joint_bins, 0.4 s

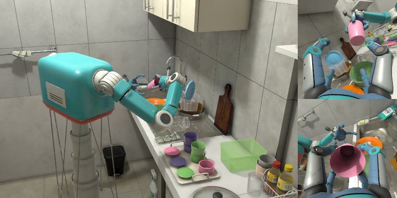R joints 23 46 -2 110 104 -73 116, 446 -215 287, 22 90 -38, 26 -43 -86, 65, tips 0 -39 123, 39 0 123, 0 39 123, -39 0 123. L joints 24 -5 -10 84 -87 60 -152, 480 -56 231, 17 -97 18, -96 -13 25, 108, tips 0 61 123, 60 0 123, 0 -60 124, -61 0 123. Torso joints 497. Base. Camera -841 -1371 921, 66 64 -39, 69 -72 0

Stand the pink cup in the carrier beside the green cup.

97 164 160 131 146 100 111 101 128 128 128 128 128 128 128 128 128 128 128 128 116 147 137 146 141 142 133 221 128 128 128 128 128 128 128 128 128 128 128 128 128 128 128 128
